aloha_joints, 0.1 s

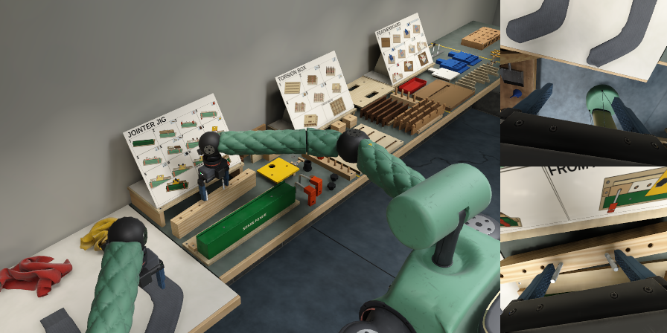R joints 89 23 -91 66 90 -88 38, 986 -110 92, 0 0 -100, 8 -100 0, 110. L joints 102 78 -85 121 101 -103 45, 599 450 273, 0 0 -100, 0 -100 0, 110. Torso joints 632. Base. Camera -220 821 1264, 60 -56 -58, -69 -72 -3
[1.784, 1.355, -1.479, 2.115, 1.760, -1.799, 0.785, 1.00, 1.560, 0.406, -1.596, 1.145, 1.571, -1.535, 0.664, 1.00, 0.632, 0.000, 0.000, 0.000]

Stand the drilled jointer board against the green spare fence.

[1.784, 1.355, -1.479, 2.115, 1.760, -1.798, 0.785, 1.00, 1.557, 0.405, -1.596, 1.143, 1.569, -1.532, 0.663, 1.00, 0.632, 0.000, 0.000, 0.001]
